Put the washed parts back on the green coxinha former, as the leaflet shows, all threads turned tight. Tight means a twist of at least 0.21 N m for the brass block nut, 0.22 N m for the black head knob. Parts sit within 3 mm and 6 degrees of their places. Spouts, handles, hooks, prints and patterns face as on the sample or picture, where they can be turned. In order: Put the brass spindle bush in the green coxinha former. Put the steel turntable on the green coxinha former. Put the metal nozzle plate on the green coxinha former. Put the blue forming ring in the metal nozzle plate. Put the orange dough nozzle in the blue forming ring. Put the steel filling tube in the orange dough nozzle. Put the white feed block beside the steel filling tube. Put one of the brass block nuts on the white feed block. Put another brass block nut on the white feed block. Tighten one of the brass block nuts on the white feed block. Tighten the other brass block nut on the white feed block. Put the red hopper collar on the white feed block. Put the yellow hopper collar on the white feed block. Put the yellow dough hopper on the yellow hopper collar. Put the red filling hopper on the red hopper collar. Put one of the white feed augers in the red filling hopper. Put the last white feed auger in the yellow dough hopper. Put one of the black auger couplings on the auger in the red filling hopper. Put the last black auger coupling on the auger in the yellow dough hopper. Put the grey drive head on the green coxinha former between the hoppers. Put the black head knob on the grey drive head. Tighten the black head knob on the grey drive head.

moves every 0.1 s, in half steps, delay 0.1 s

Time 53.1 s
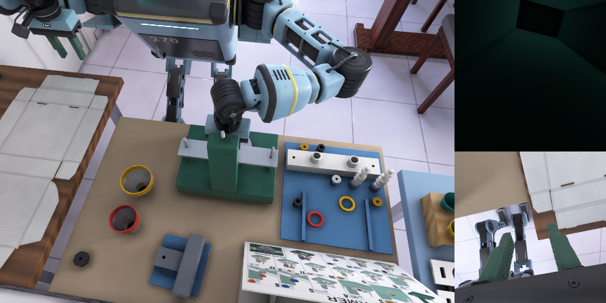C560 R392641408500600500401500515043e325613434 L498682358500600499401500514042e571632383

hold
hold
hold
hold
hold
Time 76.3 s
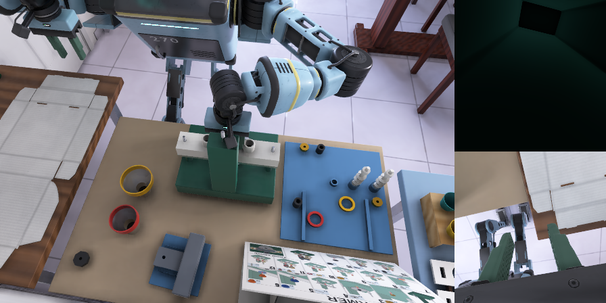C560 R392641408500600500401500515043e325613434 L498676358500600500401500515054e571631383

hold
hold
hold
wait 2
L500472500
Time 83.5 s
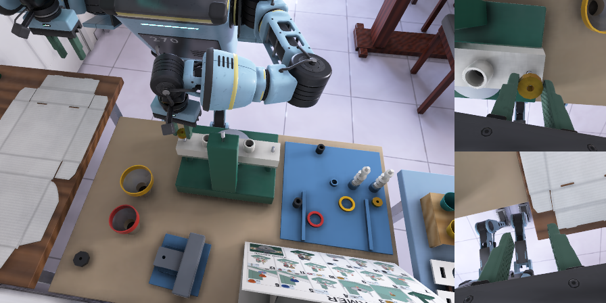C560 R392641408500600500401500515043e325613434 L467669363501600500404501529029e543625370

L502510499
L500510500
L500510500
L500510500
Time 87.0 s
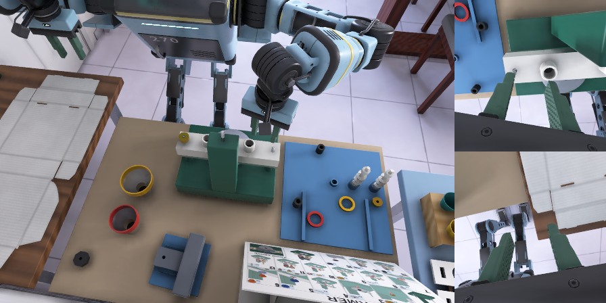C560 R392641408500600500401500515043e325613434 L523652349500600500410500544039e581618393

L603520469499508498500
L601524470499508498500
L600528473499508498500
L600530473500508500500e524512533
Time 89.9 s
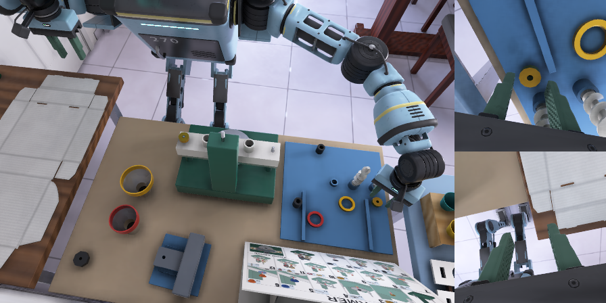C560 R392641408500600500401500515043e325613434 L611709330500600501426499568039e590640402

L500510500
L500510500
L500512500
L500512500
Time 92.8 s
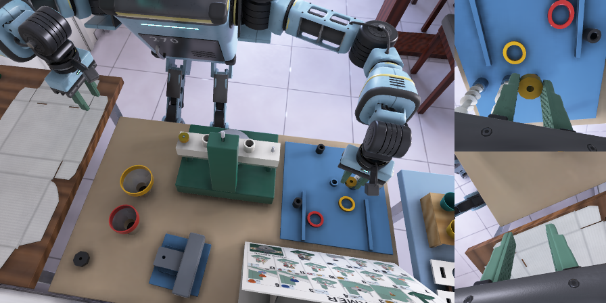C560 R409651375500600501473501404039e343614409 L579683333500600500410500544027e594632408

R573500477499420498500e558476464 L414452529503480501500
R574496483497420499500 L411454533503480501500
R575498487499420498500 L411460535500480500500
R575500489499420498500 L410466540500480500500e491486486
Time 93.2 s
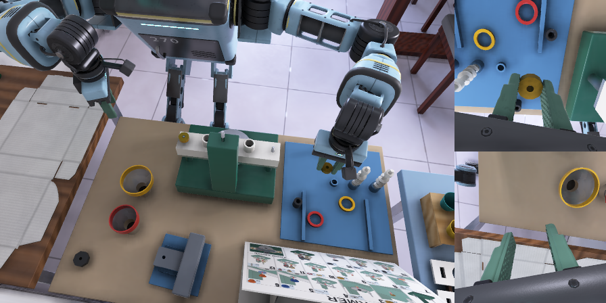C560 R424651370500600500532500405039e356611400 L560673339500600501404500529027e593630407

R575502491500420500500 L409472542501480502500e491484485
R575504491500420500500 L412478543501480502500
R575510491499422498500e565510474 L420488542501480502500
R574516488499422498500e565508478 L430498535501484502500
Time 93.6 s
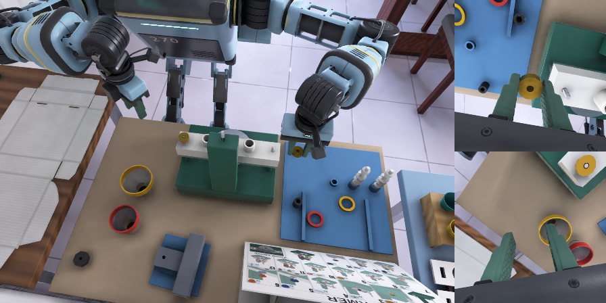C560 R441651368499600501579501439039e371613393 L541666347500600500401500515027e591627404

R572522488499420498500e568514479 L447510527501488502500
R569528487499420498500e567518482 L466514518501490502500
R566534485499420498500e559524485 L484508508
R557542484499422498500e554526488
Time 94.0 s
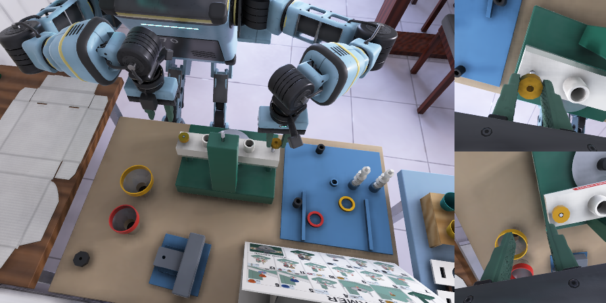C560 R456656365500600500600500494039e385616389 L530668353500600501400500505027e589627401

R547546487499428498500e540530492
R532542492500444500500e531524495
R515520495500470500500
hold
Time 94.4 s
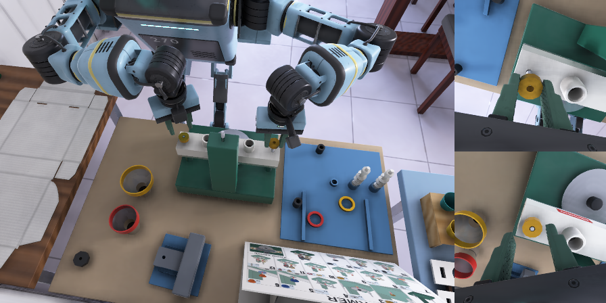C560 R467665363499600500590500543039e395622387 L529668354499600501400499504027e589627400

R500502500499500498500
hold
hold
L501502502
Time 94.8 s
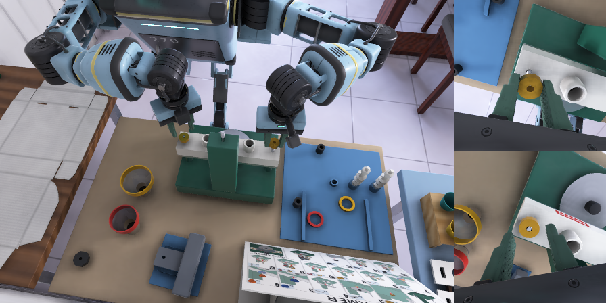C560 R467666363500600500588500547039e395622387 L529668354499600501400499504027e589627400

L502506499
L502510499499502498500
L500510500
L498510501
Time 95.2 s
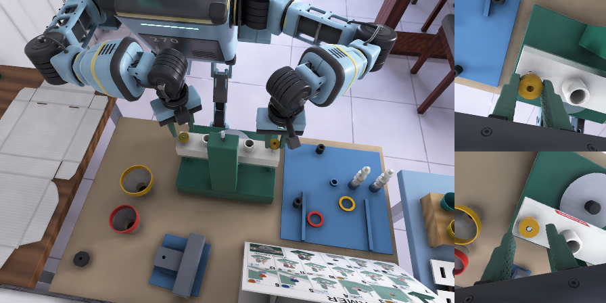C560 R467666363500600500588500547039e395622387 L529669354500600500400500505027e589628401

L500512500
L500512500
L500510500
L500510500
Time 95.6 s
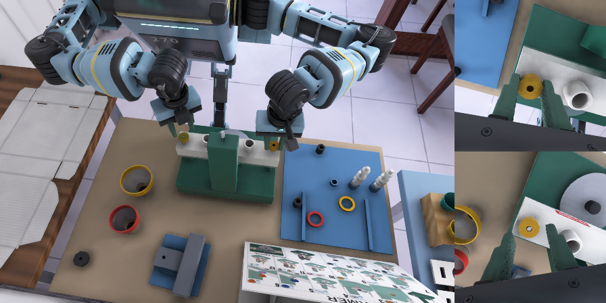C560 R467666363500600500588500547039e395622387 L529672354500600500400500505027e589628401

L500512500
L500512500
L500510500
L500500500
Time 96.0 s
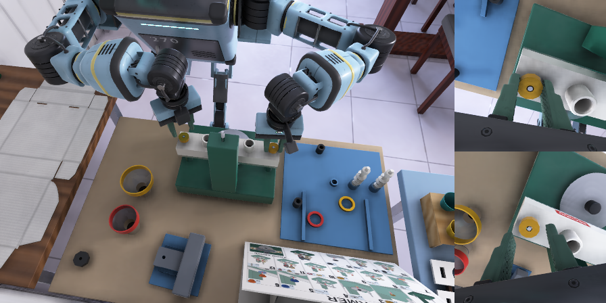C560 R467666363500600500588500547039e395622387 L529674353500600500400500505027e589629401

hold
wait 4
R500504500
R500520496
R499538494497500499500
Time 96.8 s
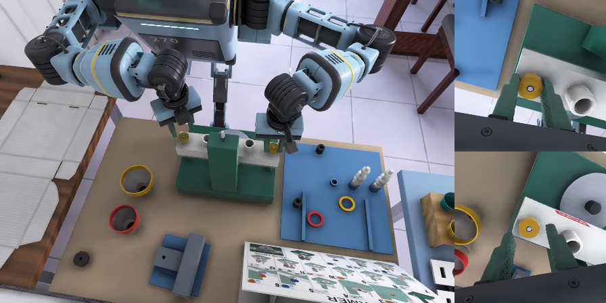C560 R467666362500600500588500547039e395622387 L529674353500600500400500505027e589629401

R498542496
R499534498
R499518498
R500506500
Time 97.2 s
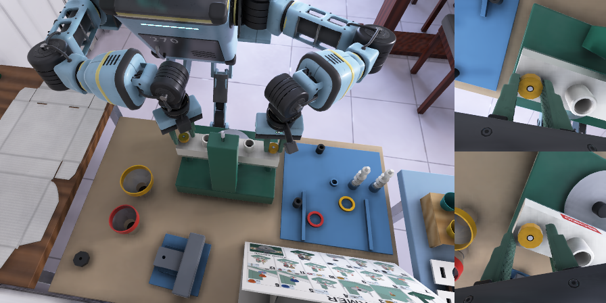C560 R467674362500600499588500547039e394627386 L529674353500600500400500505027e589629401

hold
hold
R500500500500500500461
hold
hold
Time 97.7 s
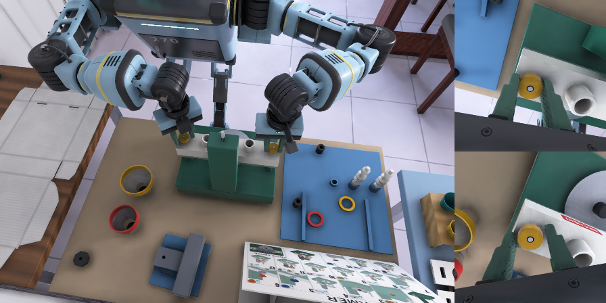C560 R467674362501600499588500547030e394627386 L529674353500600500400500505027e589629401

hold
R500500500500508500500 L500500500500508500500
R500500500500544500500 L500500500500546500500
R500500500500582500500e498494501 L500500500502586499500
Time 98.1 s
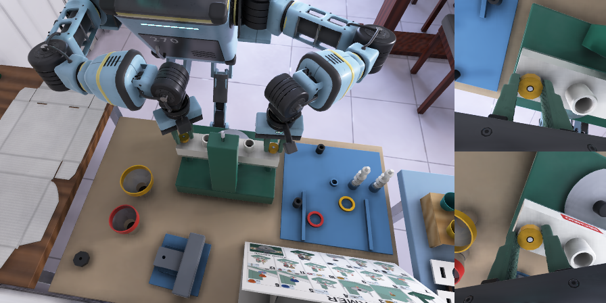C560 R467674362501600499591500542029e394627386 L529674353500600500401500511027e589629401

R500500500500600500500 L500500500502608499500
R500500500500604500500 L500500500500612500500
R500500500500606500500 L500500500500612500500e500498500
R500500500500606500500 L500500500500612500500
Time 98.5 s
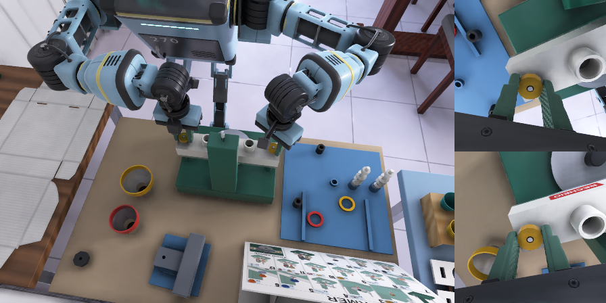C560 R467674362500600499595499470029e394627386 L529674354500600501437499578027e589630400

R502500499500606500500e503492501 L500500500500614500500
R502500499502606499500 L502500499500614500500
R502500499499606498500 L502500499500612500500
R502500499500606500500e498492501 L500500500500612500500
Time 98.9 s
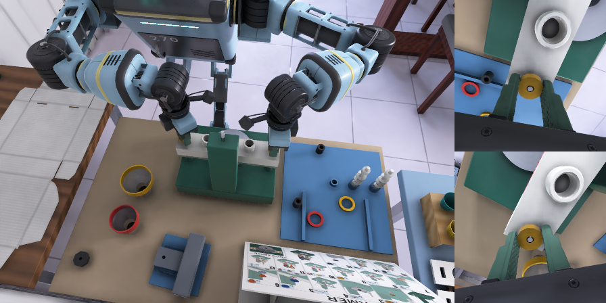C560 R467674362500600499547499412029e394626386 L529674354500600501516499599027e589630401

R502500499500606500500 L500500500500612500500e499500498
R502500499500602500500 L500500500499608498500
R501500497499576498500 L500500500500582500500
R501500497499550498500 L500500500500554500500
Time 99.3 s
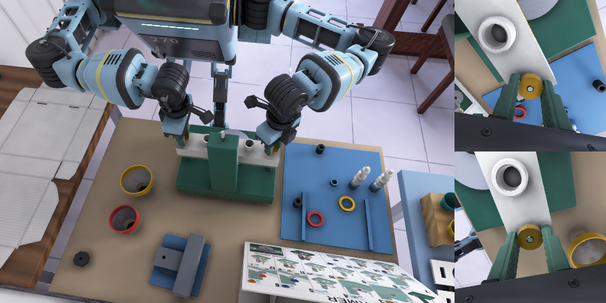C560 R467674362500600499474499403029e394625386 L529674354500600501581499559027e589630400

R501500497499538498500 L500500500500540500500
R501500497500536500500 L500500500500538500500
R501500497500534500500 L500500500500538500500
R501500497499540498500 L500500500500542500500
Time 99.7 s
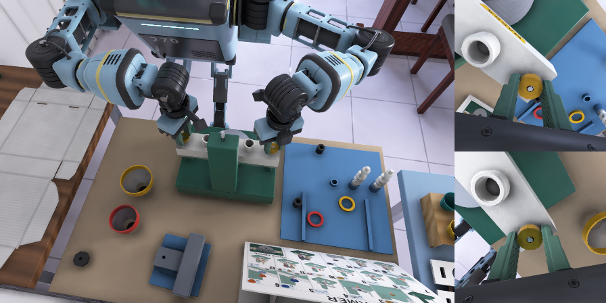C560 R467674362500600499448499415029e394625386 L529674354500600501595499531027e589631400

R501500497499564498500e500494500 L499500498500568500500e500494500
R501500497500590500500 L499500498500588500500
R501500497500602500500 L500500500500564500500
R501500497499606498500e498492501
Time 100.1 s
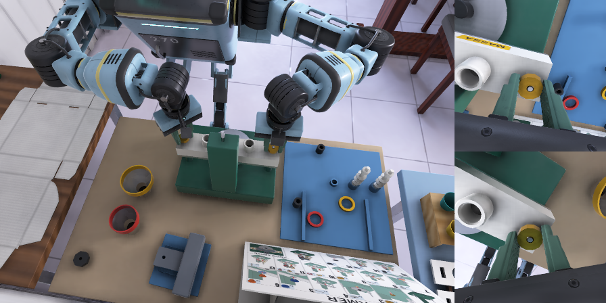C560 R467674362500600499412500452029e394624387 L529674354500600501598500481027e589631400

R501500497499606498500
R501500497500606500500
R501500497500606500500e503492501
R501500497499606498500
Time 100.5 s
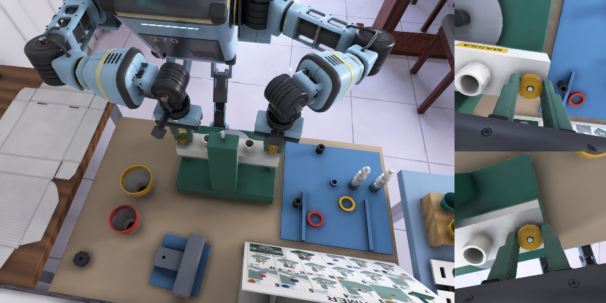C560 R467675362500600499404500528029e394623387 L529674354500600501597500477027e589631400

R501500497499606498500
R501500497500598500500e498490501
R501500497500562500500
R501500497500524500500
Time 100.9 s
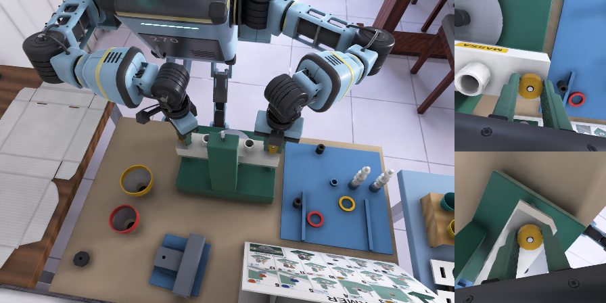C560 R467675362500600499446501584029e394621387 L529674354500600501597500477027e589631400

hold
hold
R500500500500500500500
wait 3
R500500500500500500510 L499500498500500500512
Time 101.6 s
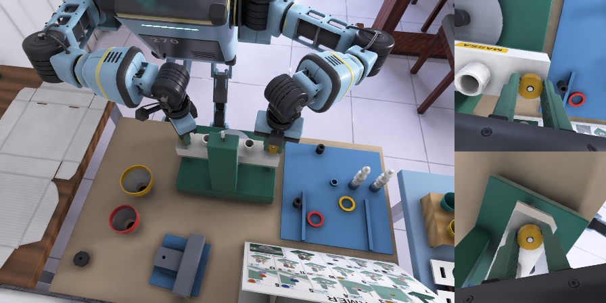C560 R467675362500600499451501587029e394621387 L529674354500600501597500477027e589631400

hold
hold
hold
R500500500500496500500 L501500502500498500500
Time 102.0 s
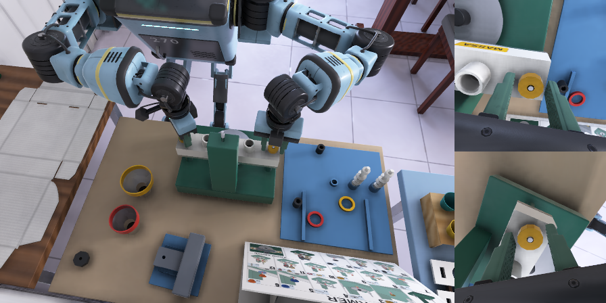C560 R467675362500600499451501587039e394621387 L529674353500600501597500477039e589631400

R500500500500464500500 L501500502500466500500
R501500497500422500500 L500500500500424500500
R501500497500400500500e502506499 L500500500500400500500
R500500500499394498500 L500500500500394500500
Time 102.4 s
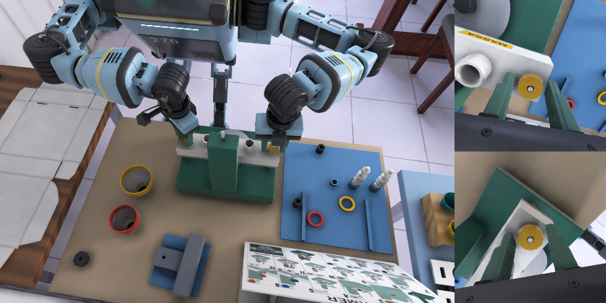C560 R467675362500600499429501570039e394622387 L529674354500600501600500504039e589632400

R500502500499394498500 L500500500500392500500
R500502500498394501500e500506500 L500500500500394500500e499498498
R500500500498394501500 L500500500500394500500
R501498502498392501500 L500500500500394500500
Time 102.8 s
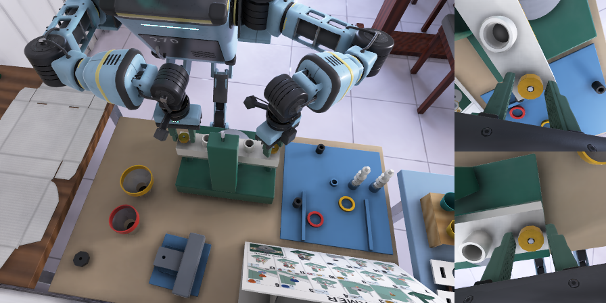C560 R467675362501600499400501500039e394623387 L529674353500600501568499573039e589631400

R500498500500392500500e500502500 L500500500500394500500e500494500
R500500500501394502500 L500500500500394500500
R500500500500394500500 L500500500500394500500
R500502500500394500500e502504499 L500500500500394500500
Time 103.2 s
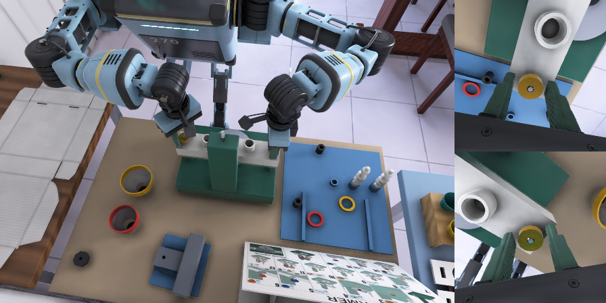C560 R467674362501600499430500429039e394624386 L529674353500600501497499600039e589631400

R498502501498394501500 L500500500500394500500
R500500500498394501500 L500500500500392500500
R500500500500394500500e500504500 L500500500500392500500e503494501
R500500500500394500500 L499500498500394500500
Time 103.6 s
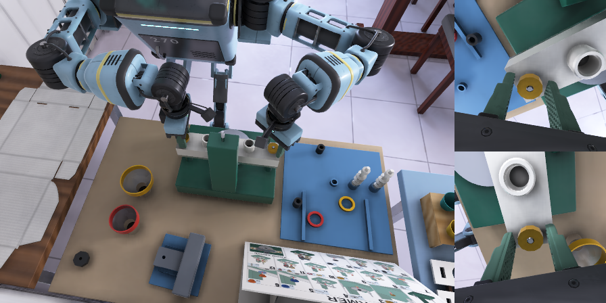C560 R467675362501600499501499400039e394626386 L529674354501600501427500568039e589631400

R500500500500394500500 L500500500500394500500
R500500500500394500500e500502500 L500500500500394500500
R500500500498394501500 L502500499498394501500
R499500498498394501500 L500500500498394501500e504494505
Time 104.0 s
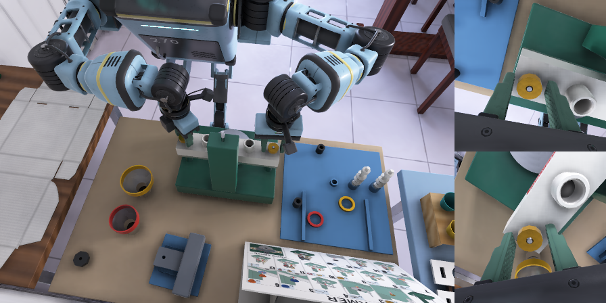C560 R467675362501600499571499430039e394627386 L529674353501600501400501496039e589630400

R500500500500394500500 L501500502500394500500
R500500500500394500500e500500500 L500500500501394502500
R500500500500392500500 L500500500501394502500
R500500500500396500500 L500500500500396500500
